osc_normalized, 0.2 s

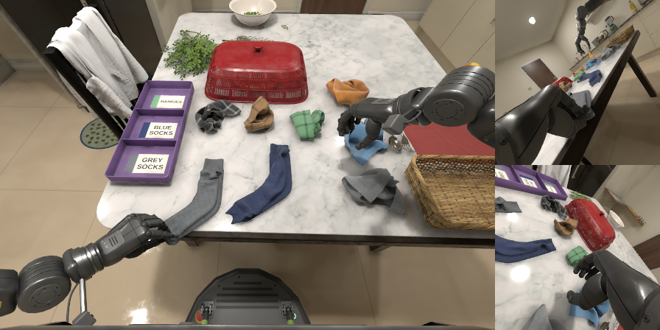R 462 -261 142, 0 0 -100, 86 50 0, 36, tips 15 21 124, 21 73 125, 4 72 125, -12 73 121, -28 75 110. L 257 205 15, 36 -43 -83, -53 64 -56, 0, tips 17 -35 124, 22 -50 126, 3 -45 123, -13 -47 122, -27 -49 109. Base. Head 0 52. Camera 105 0 561, 55 0 -84, 0 -100 0

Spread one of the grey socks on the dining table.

[0.000, 0.000, 0.000, 0.000, 0.000, 0.000, 0.25, 0.000, 0.000, 0.000, 0.000, 0.000, 0.000, 0.000, 0.000, 0.000, 0.000, 0.000, 0.000, 0.000, 0.000, 0.000, 0.000, -0.002, 0.004, 0.014, 0.016, 0.000, 1.00, 0.000, 0.000, 0.000, 0.000, 0.000, 0.000, 0.000, 0.000, 0.000, 0.000, 0.000, 0.000, 0.000, 0.000, 0.000, 0.000, 0.000, 0.000, 0.000, 0.000]
